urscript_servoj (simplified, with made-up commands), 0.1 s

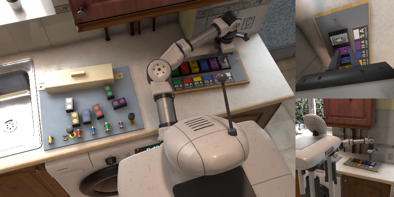R joints 0 104 86 75 77 97 22, 707 -376 102, -1 -1 -100, -99 13 0, 28. Torso joints 615. Base. Camera -58 200 1252, 49 -14 -86, -30 -95 -1
servoj([0.0039, 1.8090, 1.5034, 1.3019, 1.3497, 1.6892, 0.3772])
rq_move(191)
set_torso([0.615])
set_base([0.000, 0.000, 0.0000])

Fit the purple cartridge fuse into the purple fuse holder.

servoj([-0.1590, 1.8181, 1.4654, 1.5043, 1.3222, 1.6818, 0.3223])
rq_move(179)
set_base([0.000, 0.000, 0.0001])
